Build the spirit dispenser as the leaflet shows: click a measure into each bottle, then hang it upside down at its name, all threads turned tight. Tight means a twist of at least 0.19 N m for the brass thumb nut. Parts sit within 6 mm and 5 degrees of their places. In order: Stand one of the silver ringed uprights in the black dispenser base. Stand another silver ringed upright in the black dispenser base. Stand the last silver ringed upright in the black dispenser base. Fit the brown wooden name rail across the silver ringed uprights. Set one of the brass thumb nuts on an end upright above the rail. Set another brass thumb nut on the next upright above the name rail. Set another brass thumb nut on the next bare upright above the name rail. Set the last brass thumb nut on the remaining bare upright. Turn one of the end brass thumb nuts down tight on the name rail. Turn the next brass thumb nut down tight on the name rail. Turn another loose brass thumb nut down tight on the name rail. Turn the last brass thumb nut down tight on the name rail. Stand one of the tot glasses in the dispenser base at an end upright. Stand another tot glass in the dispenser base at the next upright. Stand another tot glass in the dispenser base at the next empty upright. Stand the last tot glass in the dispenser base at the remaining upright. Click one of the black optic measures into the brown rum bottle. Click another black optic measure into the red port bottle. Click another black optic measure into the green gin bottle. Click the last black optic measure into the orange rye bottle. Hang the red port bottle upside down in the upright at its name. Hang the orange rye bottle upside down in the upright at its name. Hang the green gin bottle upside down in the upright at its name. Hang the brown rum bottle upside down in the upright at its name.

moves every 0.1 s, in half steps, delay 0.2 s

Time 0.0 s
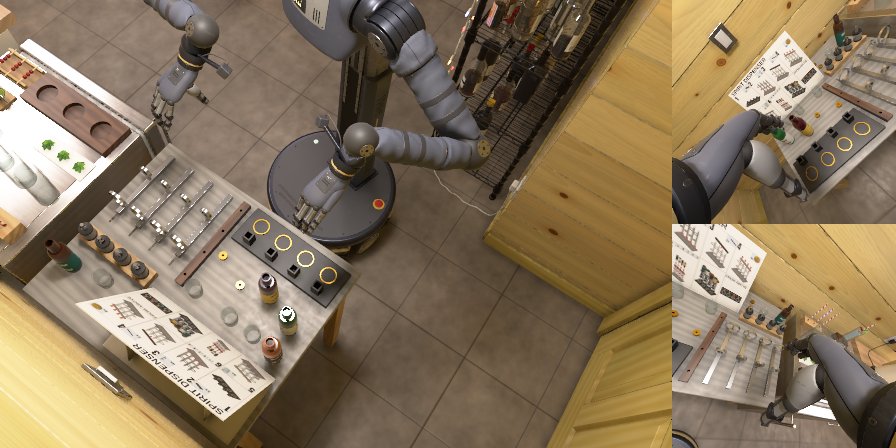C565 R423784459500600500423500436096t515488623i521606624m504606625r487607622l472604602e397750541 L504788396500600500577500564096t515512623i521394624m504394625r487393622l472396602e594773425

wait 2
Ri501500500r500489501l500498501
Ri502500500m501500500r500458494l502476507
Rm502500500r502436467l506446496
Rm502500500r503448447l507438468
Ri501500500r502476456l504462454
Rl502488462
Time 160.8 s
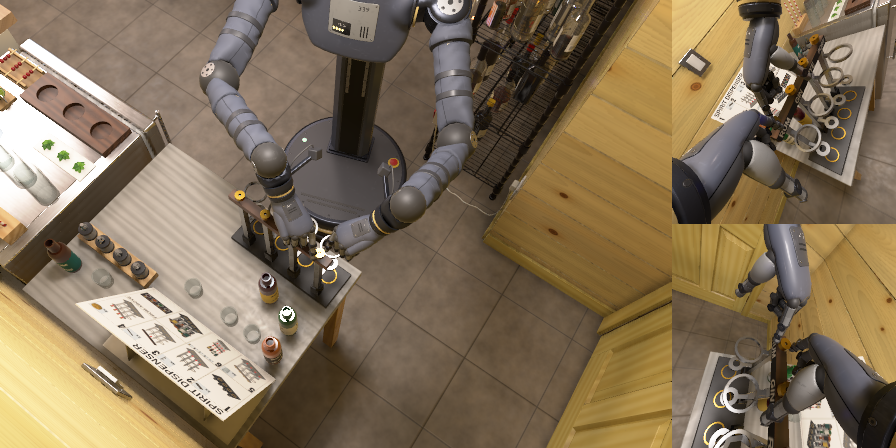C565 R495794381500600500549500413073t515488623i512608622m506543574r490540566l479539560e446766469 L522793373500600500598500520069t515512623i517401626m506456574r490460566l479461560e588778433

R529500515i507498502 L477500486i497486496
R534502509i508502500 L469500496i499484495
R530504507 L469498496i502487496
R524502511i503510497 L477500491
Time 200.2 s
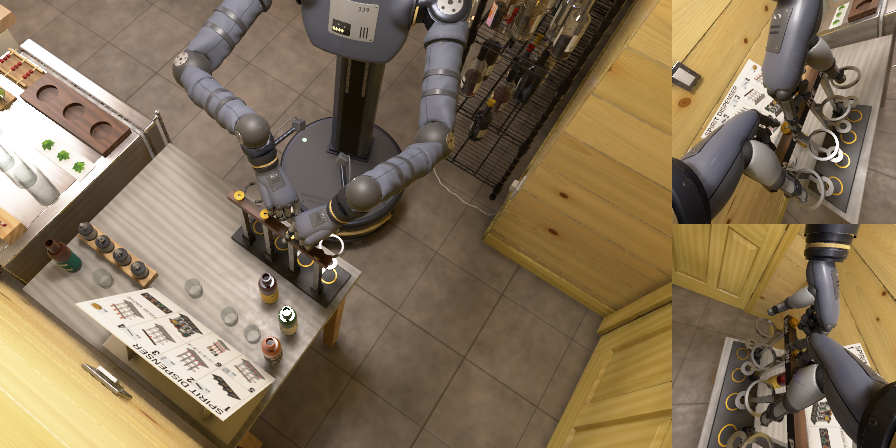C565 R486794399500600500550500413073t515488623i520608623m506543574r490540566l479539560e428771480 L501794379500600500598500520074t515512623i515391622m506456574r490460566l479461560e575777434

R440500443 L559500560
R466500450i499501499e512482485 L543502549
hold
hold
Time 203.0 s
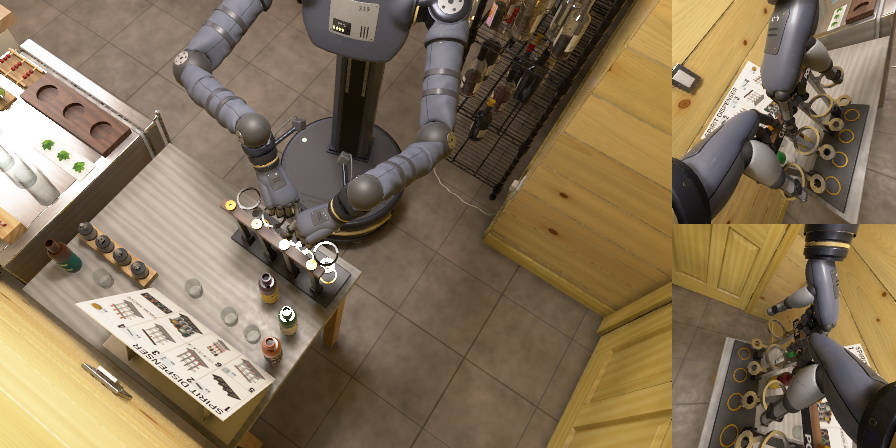C565 R486794399500600500550500413072t515488623i516606623m506543574r490540566l479539560e428770480 L501794380499600500598500519070t515512623i517398624m506456574r490460566l479461560e575777434

R440500439 L560502557
R468500442 L541504557i503500501
R497500466 L513504535i504499500
R513500483 L487502520i504499500
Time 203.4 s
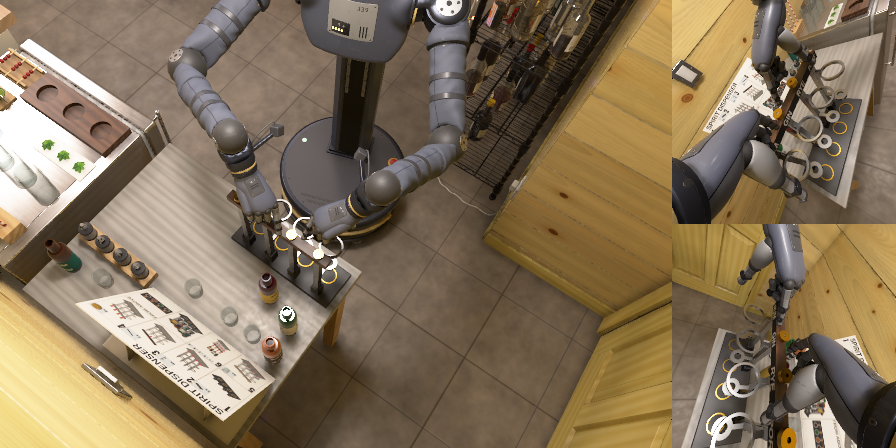C565 R474794393500600501550500413072t515488623i515606624m506543574r490540566l479539560e426770482 L512794385500600500598500520071t515512623i511396623m506456574r490460566l479461560e584782435

R517502494 L474502512i502499500
R526502507 L465500494
R532502520 L464496478
R522502527e486502511 L477496475
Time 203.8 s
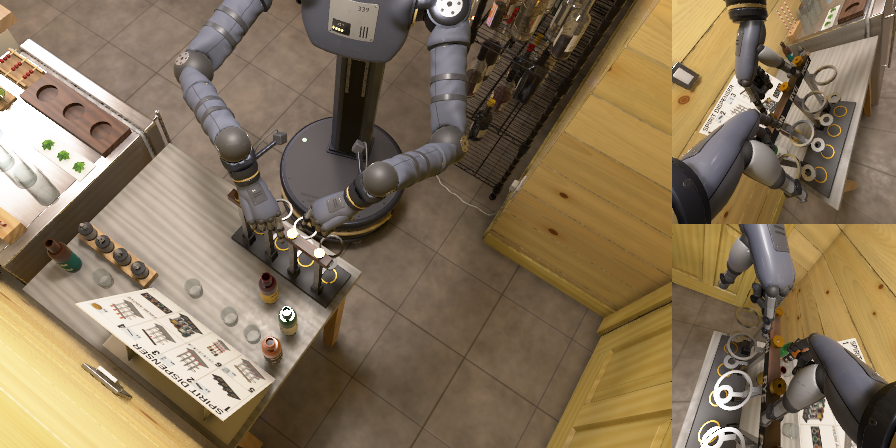C565 R477794390500600500550500413072t515488623i515606624m506543574r490540566l479539560e430769478 L509795388500600500598500521072t515512623i515394623m506456574r490460566l479461560e585785436

R512504526i504499501 L489498479
R510500515 Li497488496
R511498510i508494503 L496502490i495483494
Ri509492504 Li494480493
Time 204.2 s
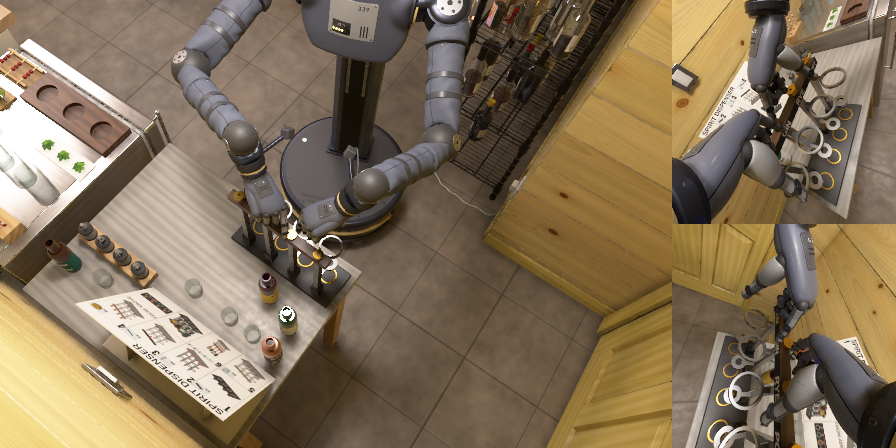C565 R479795394499600500547500412075t515488623i510611621m506543574r490540566l479539560e428769480 L504794385500600501598500519066t515512623i520407628m506456574r490460566l479461560e580781435

Ri510491505 L498502494i493478492
Ri511490505 Li492476490
Ri511490505 Li491474489
R515500509i512489505 L494500490i493473488
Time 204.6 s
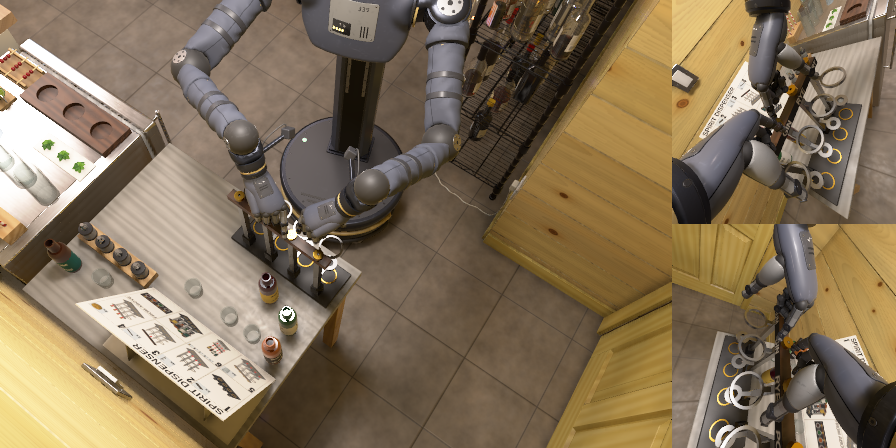C565 R479795394499600500546501411074t515488623i510610621m506543574r490540566l479539560e428769480 L505794385500600501598500519066t515512623i519406627m506456574r490460566l479461560e579781435

R517500515i513489505 L490500485i492472487
R518502521i514488505 L488500481i491470485
R519502526i515488505 L488498481i491468484
R516502525i516487506 L486496485i490464482
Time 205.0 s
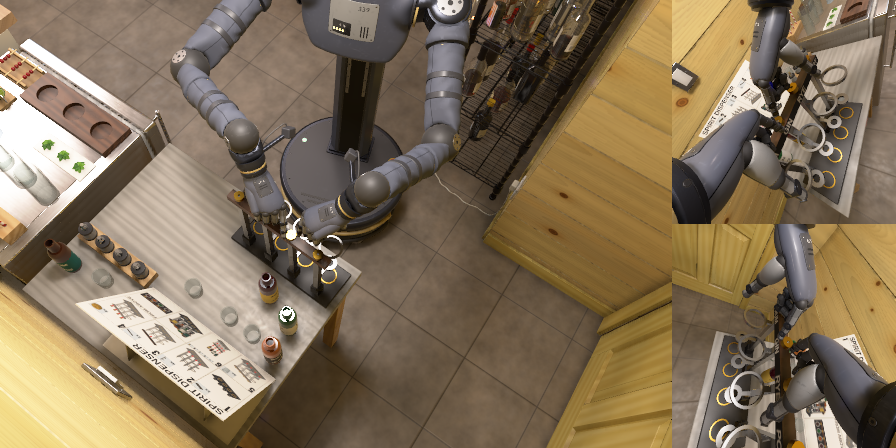C565 R479795395499600500545500411073t515488623i510609622m506543574r490540566l479539560e427769481 L505794383500600501598500519066t515512623i518407627m506456574r490460566l479461560e579780434

Ri516484506 L485496491i489463480
R510508515i513486505 Li500496497
R512508511i509486504 Li505515509
Ri508485504 Li506518510
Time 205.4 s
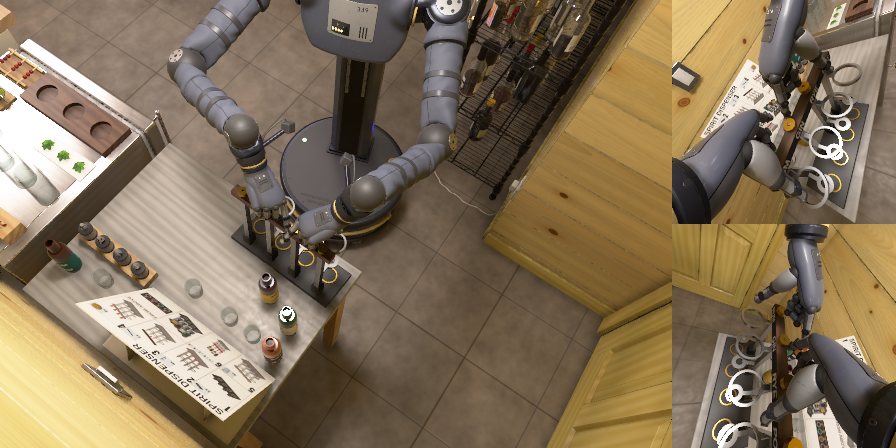C565 R479794397501600499546499411073t515488623i518608623m506543574r490540566l479539560e426770482 L502794381500600500598500520082t515512623i509374612m506456574r490460566l479461560e577779434

R514508510i508485504 L508498502i504511506
Ri507486504
R507512507i507486504 L501492502
R500510500 L501480502
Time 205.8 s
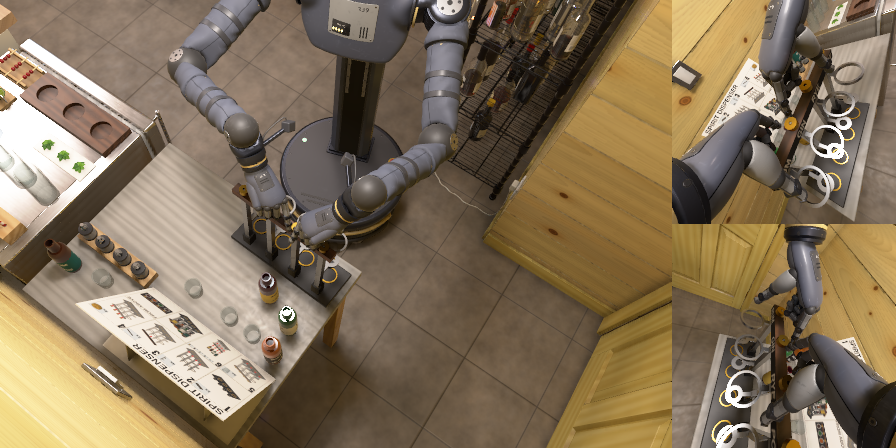C565 R480794397501600498547498412072t515488623i519605624m506543574r490540566l479539560e425770482 L503794380500600500598500521072t515512623i515396624m506456574r490460566l479461560e577779434

R493508493i506485504 L509474506
R488506489 L523482518
R485502488i505486503 L537492529e543516504
R484498486i502495501 L542498533
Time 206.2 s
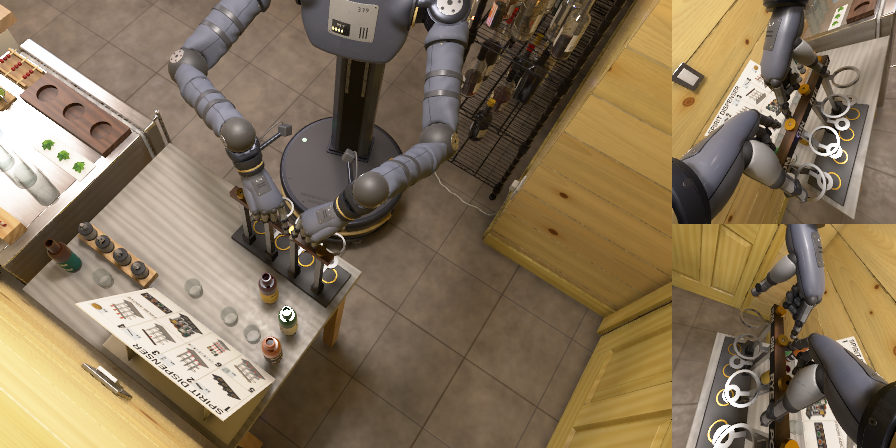C565 R478794395501600499548499412071t515488623i520605624m506543574r490540566l479539560e426770482 L504791381500600500598500521072t515512623i515395624m506456574r490460566l479461560e578778433

R483498485i498502499 L535506525
R489500490i494510498 L516524511500500500500
R493500497i493512497 L502528499
R493496507i493509497 L503514493
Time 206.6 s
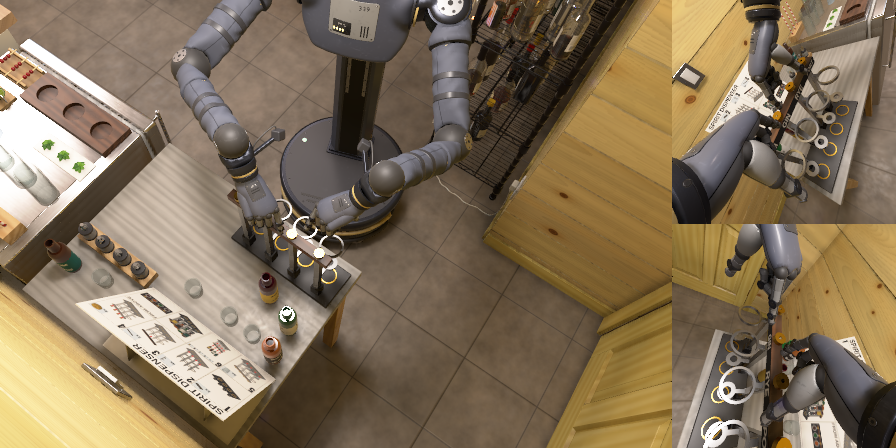C565 R475794392500600500550500413066t515488623i523594627m506543574r490540566l479539560e428769480 L513791387500600499598501521072t515512623i515395624m506456574r490460566l479461560e586782435

R493494512i496504498 L506498491
Ri498502499
hold
hold
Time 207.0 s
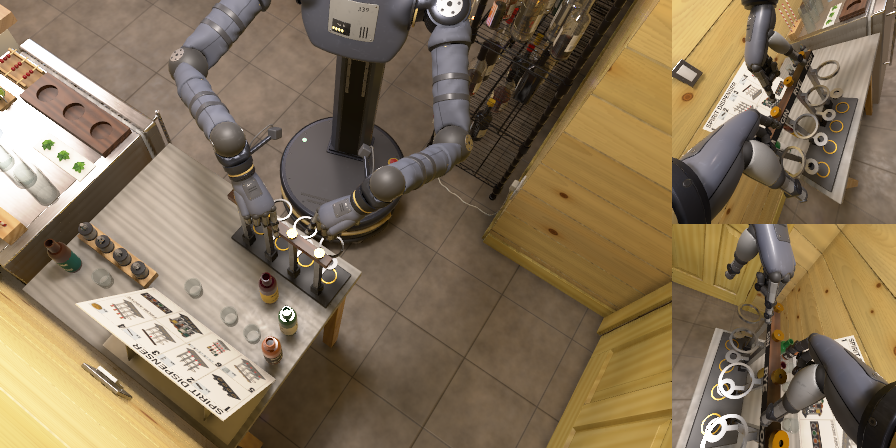C565 R473794393500600500550500413070t515488623i516602625m506543574r490540566l479539560e426769481 L513794386500600500598500521072t515512623i515395624m506456574r490460566l479461560e587783435

R500500496 L499500503
R504502488 L496502512
R511502484 L490504518
R517502486 L484504515
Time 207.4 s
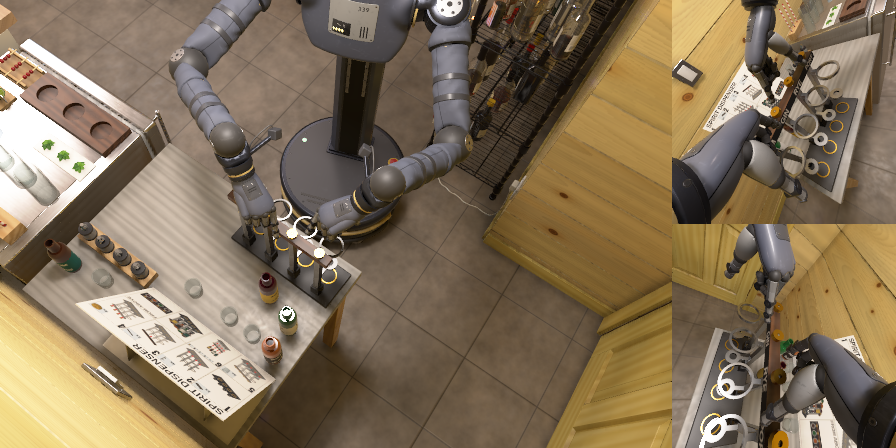C565 R473794392500600500550500413071t515488623i515604624m506543574r490540566l479539560e427769481 L513794386500600500598500521072t515512623i515395624m506456574r490460566l479461560e588783435

R524502497 L475502506
R529502512 L466498488
R528502525 L464496478
R514502526 L476496477
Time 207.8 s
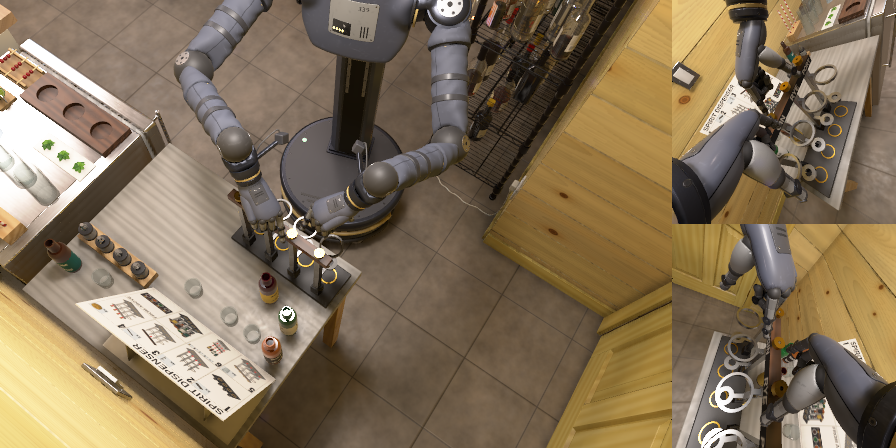C565 R478794391500600500550500413071t515488623i515604624m506543574r490540566l479539560e430768478 L509795388500600500598500521072t515512623i515395624m506456574r490460566l479461560e586784436

R510502522 L489500483i498491497
Ri507497502 L497504488i497485495
R514502508i508498502 Li497482494
Ri509497502 L497504492i496479493
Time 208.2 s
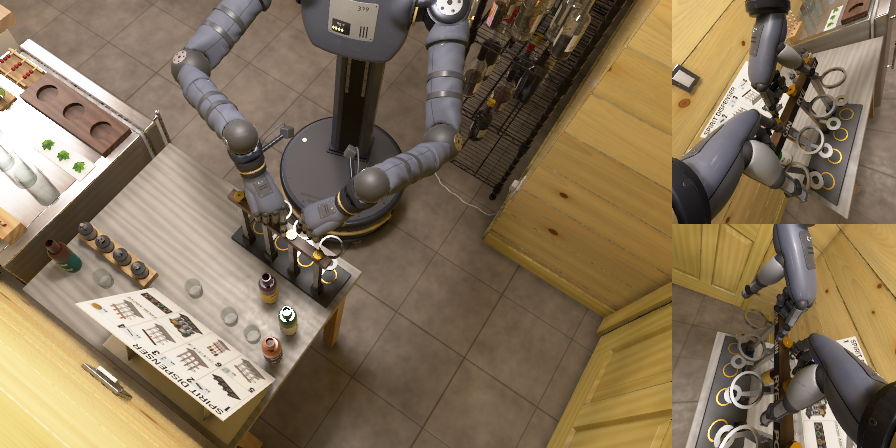C565 R479795395499600500547500412073t515488623i510608622m506543574r490540566l479539560e428770480 L505794385500600500598500519066t515512623i519407628m506456574r490460566l479461560e580781434

Ri510497502 Li495477491
Ri511496503 Li494475490
Ri512495503 Li493473489
R518502505 L495504492i493472488
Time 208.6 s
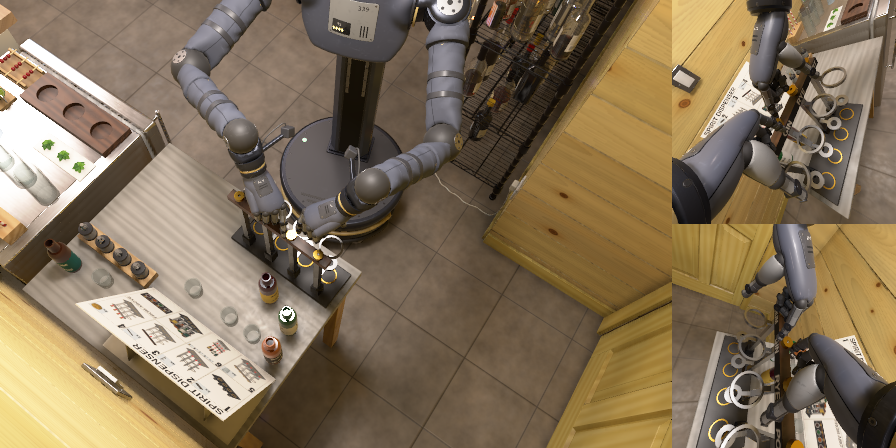C565 R479795395499600500546500411073t515488623i510608622m506543574r490540566l479539560e428770480 L505794384500600500598500519066t515512623i520406627m506456574r490460566l479461560e580781434

R524500511i514493504 L489502486i492471487
R525500517 L485500481i492472486
R524502523i516491505 L486502478i490469484
R525502524i516489505 L489502479i489467483
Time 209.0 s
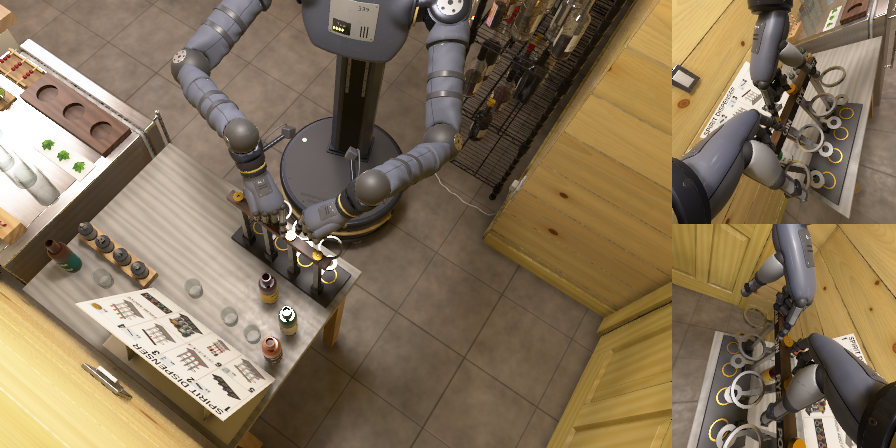C565 R478795395499600500544500410074t515488623i510610621m506543574r490540566l479539560e427770480 L505794384500600500598500518067t515512623i520405627m506456574r490460566l479461560e580780434

Ri517487506 Li488465482
Ri518486506 Li487464480
R501500502i499500500 Li492477484
Ri491506498 Li495485489
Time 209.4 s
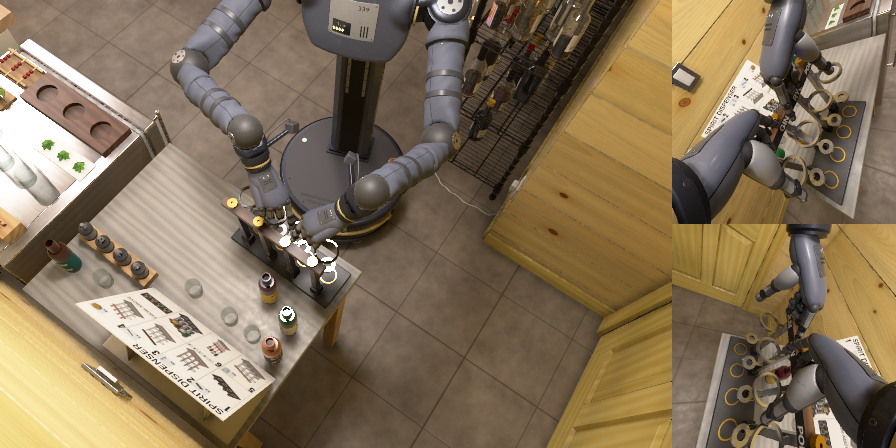C565 R482795398500600500547500412069t515488623i525600626m506543574r490540566l479539560e427771481 L505794381500600500598500519075t515512623i511388621m506456574r490460566l479461560e579779434

Ri490507497 Li496489491
Ri494504498 Li497490493
R496500500 Li498492494
R491502501i499503499 Li499493495
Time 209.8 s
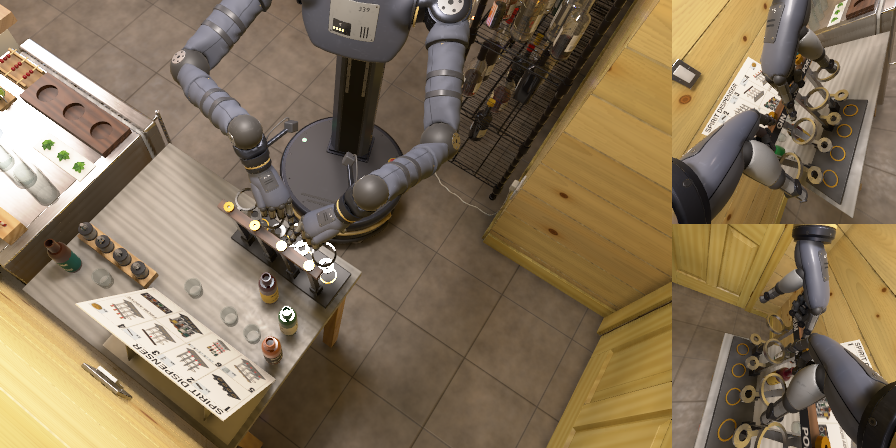C565 R482795398500600500550500413071t515488623i517603625m506543574r490540566l479539560e427771481 L504794381501600500598499521077t515512623i510385619m506456574r490460566l479461560e578778434

R491502501 Li500494496
Li501494496
Li501493496
Li502492496
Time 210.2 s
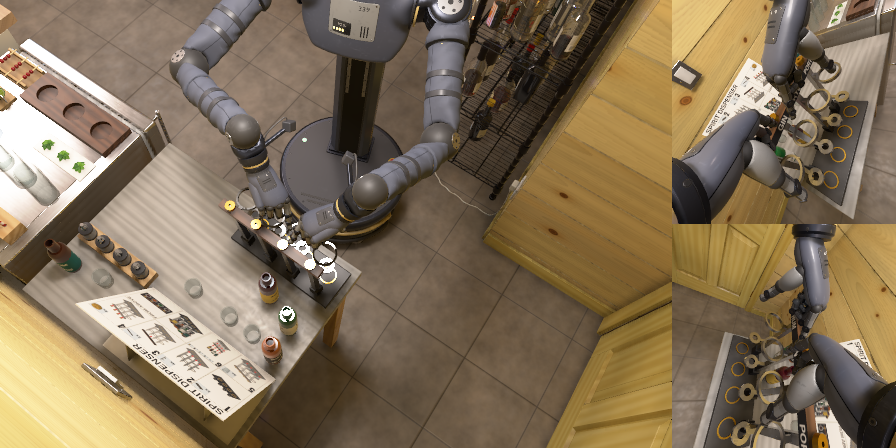C565 R481795399500600500550500413071t515488623i516605624m506543574r490540566l479539560e426771482 L504794381500600500598500521074t515512623i510390621m506456574r490460566l479461560e578778434

Li502491496
R496498498 L496504500i502491495
R498484497 L503504505
R498472494 L513506513i501490495
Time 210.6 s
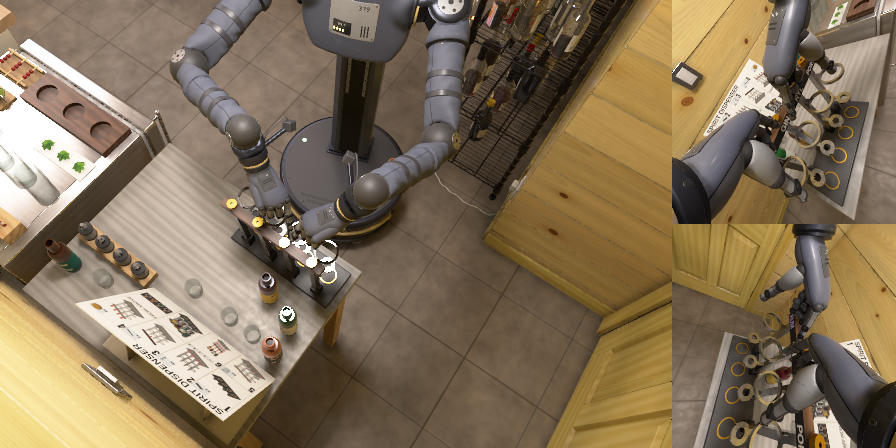C565 R481795399500600500550500413072t515488623i516605624m506543574r490540566l479539560e426771482 L504793381500600499598501521072t515512623i514394623m506456574r490460566l479461560e578778434

R488478484 L521506518
R472494475 L523506518
R463502469 L524506515
R467504471 L524504515i499496498
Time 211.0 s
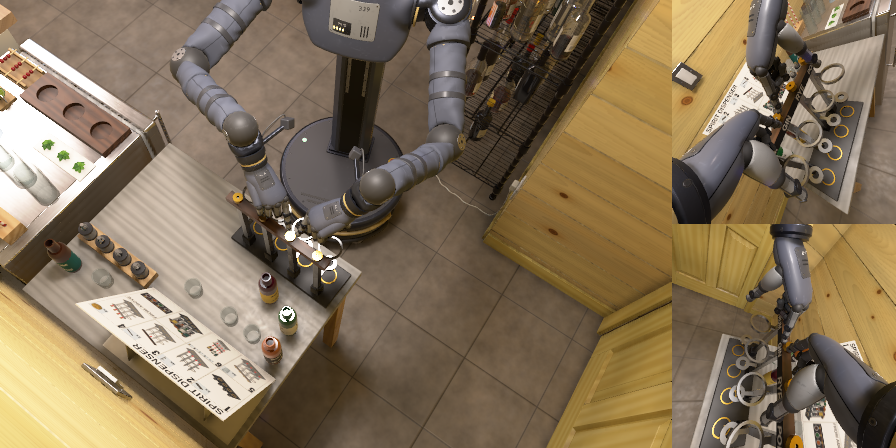C565 R479790396500600500550500413072t515488623i516605624m506543574r490540566l479539560e427769480 L508794384499600499598501520073t515512623i516392623m506456574r490460566l479461560e582781435

R483514485 L519500512i500502501
R496526498 Li500505502
R497520507 L507498496i500505502
R494504509e488498510 L508496490
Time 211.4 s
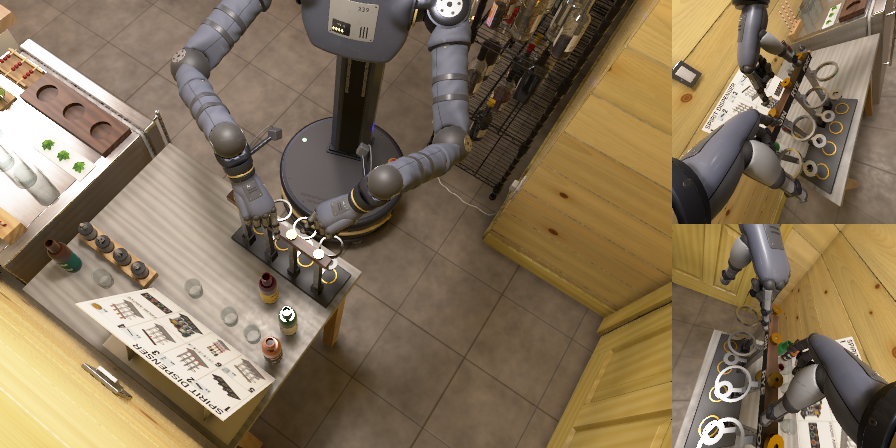C565 R474793391500600500550500413072t515488623i516605624m506543574r490540566l479539560e428768480 L512794387500600499598501521075t515512623i515390622m506456574r490460566l479461560e587784436

R493498507 L503496493
hold
hold
R505500497 L497498502
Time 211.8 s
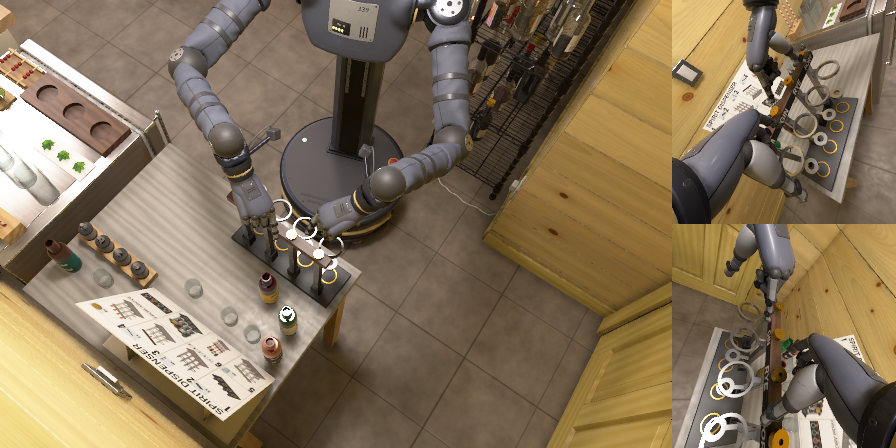C565 R473794393500600500550500413072t515488623i516605624m506543574r490540566l479539560e426769481 L513794385500600500598500521072t515512623i515394623m506456574r490460566l479461560e587783435

R525500487 L475500513
R543500478 L457500522
R535500492 L466500510
R515500512 L487498487
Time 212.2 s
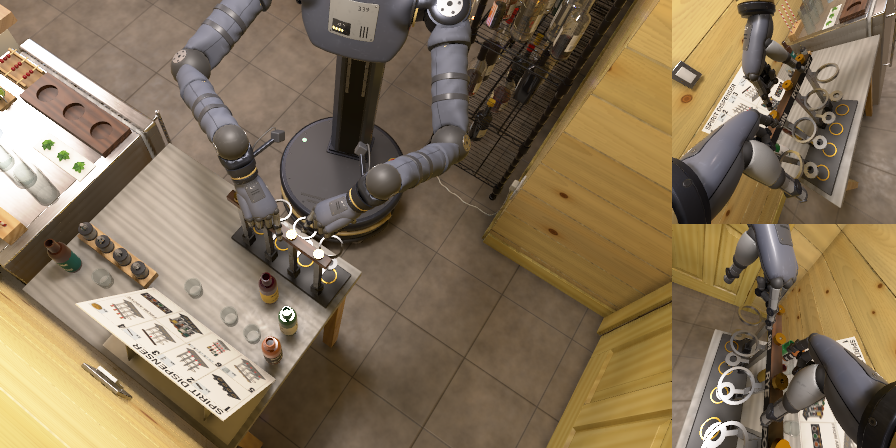C565 R476794391500600500550500413072t515488623i516605624m506543574r490540566l479539560e428769480 L509794387500600500598500521072t515512623i515394623m506456574r490460566l479461560e586783435

R499500524 L499500477
R498500530 L503500475
R506500527i504496502 L497500473i497495498
R518502521i505496502 L489502476i497493497
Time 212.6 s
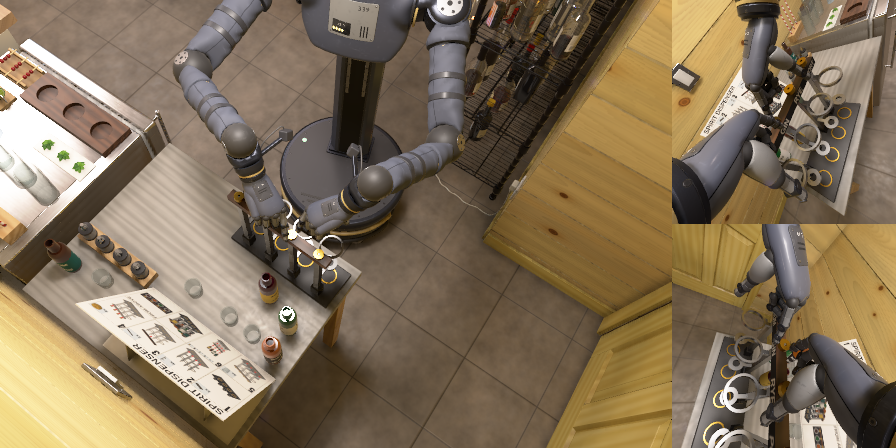C565 R479794393500600500549500413074t515488623i512609622m506543574r490540566l479539560e429769479 L507794385500600500598500520070t515512623i519399625m506456574r490460566l479461560e582782435

R526502512i505499501 L482504483i496492497
R525502503500498500500i501501500 L475504487i496491496
R523502502i499501500 L470504486i495490496
R514502508 L473506484i495488495
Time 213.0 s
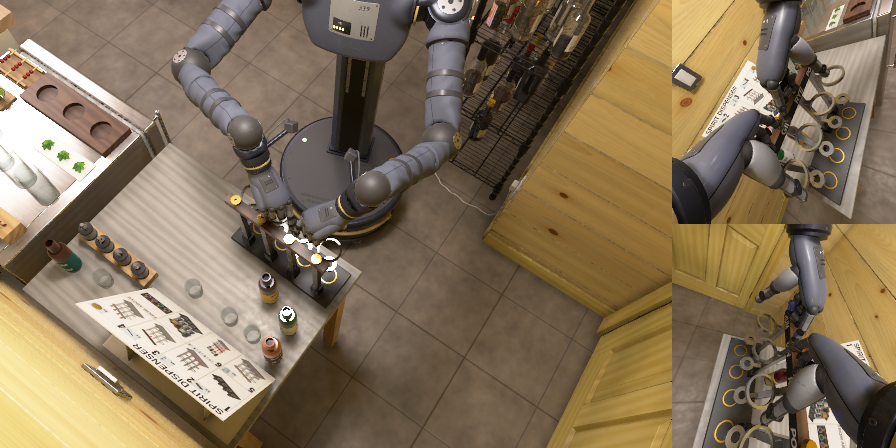C565 R483794397500600500550500413071t515488623i517604624m506543574r490540566l479539560e427770481 L504793382499600500598501520069t515512623i518400626m506456574r490460566l479461560e579779434

R486502523 L503506475i495486494
R458502527 L534504471
R440500484 L556502509i497492496
R440500439 L557502556i499496499
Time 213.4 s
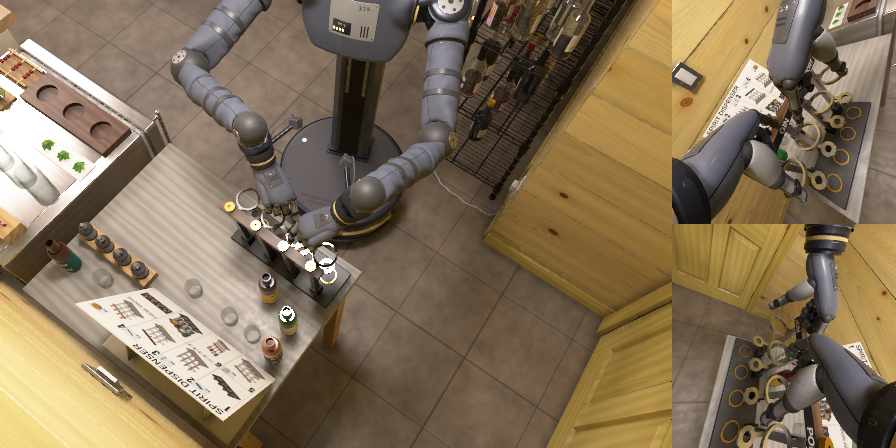C565 R483794401500600500550500413072t515488623i515605624m506543574r490540566l479539560e427771481 L504794378500600500598500520071t515512623i514396623m506456574r490460566l479461560e576777433

R468500442i500501500 L540504555i502504503
R497500466 L513502535i503505503
R513500483 L488502522
R519502493 L474502512
